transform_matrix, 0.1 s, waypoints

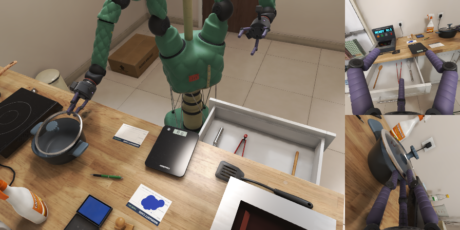R 375 -694 264, 78 -60 -20, 15 -13 98, 23. L 410 133 411, 68 -73 -7, -68 -66 30, 102. Camera 1152 -398 946, -65 13 -75, 29 95 -9
right matrix: 0.610 0.153 0.777 0.375 0.792 -0.130 -0.596 -0.694 0.010 0.980 -0.200 0.264; gripper: 0.023
left matrix: 0.268 -0.684 0.678 0.410 0.155 -0.664 -0.731 0.133 0.951 0.302 -0.072 0.411; gripper: 0.102

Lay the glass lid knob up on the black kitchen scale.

right matrix: 0.609 0.020 0.793 0.376 0.793 -0.024 -0.608 -0.694 0.007 1.000 -0.030 0.301; gripper: 0.000
left matrix: 0.268 -0.684 0.679 0.410 0.157 -0.664 -0.731 0.134 0.951 0.302 -0.071 0.411
